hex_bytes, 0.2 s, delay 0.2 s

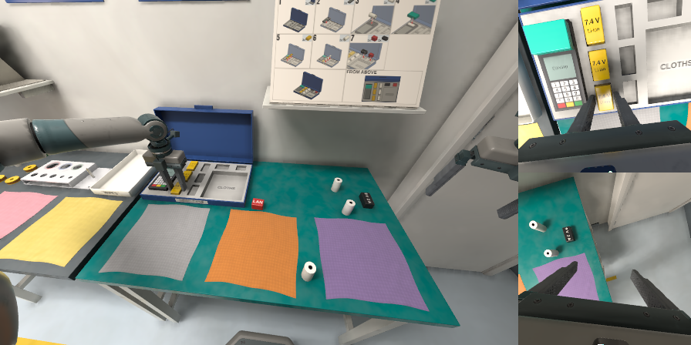R 513 335 287, 9 99 14, 86 0 -52, 128. L -330 501 502, 0 100 0, 99 0 -11, 44. Base. Head 6 40. Camera 544, 0 65 76, 100 0 0

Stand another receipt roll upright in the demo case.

8008008008008008000007DC8076FF800800800A7B800800800800800
